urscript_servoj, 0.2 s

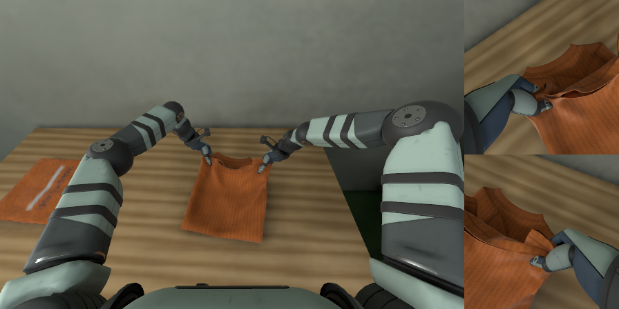R joints 115 22 29 92 17 -22 11, 510 -112 63, -46 52 -72, 78 -14 -60, 0, tips 12 28 105, 18 40 105, 3 41 106, -10 39 103. L joints 87 18 83 50 70 -23 -50, 548 90 63, -62 -36 -70, -78 17 60, 0, tips 13 -32 105, 18 -42 106, 3 -41 107, -10 -38 102. Torso joints 728. Base. Head 0 52. Camera 131 0 654, 61 0 -79, 0 -100 0
servoj([2.0141, 0.3781, 0.5107, 1.5995, 0.2913, -0.3907, 0.2002]) # right
rq_move(255) # right
set_thumb([0.012, 0.028, 0.105]) # right
set_index([0.018, 0.040, 0.105]) # right
set_middle([0.003, 0.041, 0.106]) # right
set_ring([-0.010, 0.039, 0.103]) # right
servoj([1.5189, 0.3127, 1.4504, 0.8684, 1.2280, -0.3935, -0.8734]) # left
rq_move(255) # left
set_thumb([0.013, -0.032, 0.105]) # left
set_index([0.018, -0.042, 0.106]) # left
set_middle([0.003, -0.041, 0.107]) # left
set_ring([-0.010, -0.038, 0.102]) # left
set_torso([0.728])
set_base([0.000, 0.000, 0.0000])
set_head([-0.0009, 0.9061])

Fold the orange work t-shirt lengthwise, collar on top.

servoj([1.9839, 0.3668, 0.5102, 1.5519, 0.2831, -0.4254, 0.1927]) # right
set_thumb([0.019, 0.071, 0.079]) # right
set_index([0.014, 0.017, 0.090]) # right
set_middle([0.005, 0.027, 0.098]) # right
set_ring([-0.010, 0.039, 0.102]) # right
servoj([1.5187, 0.2421, 1.3897, 0.7380, 1.2317, -0.4697, -0.9185]) # left
set_thumb([0.019, -0.072, 0.079]) # left
set_index([0.015, -0.018, 0.092]) # left
set_middle([0.005, -0.025, 0.097]) # left
set_ring([-0.011, -0.039, 0.102]) # left
set_head([0.0016, 0.9070])
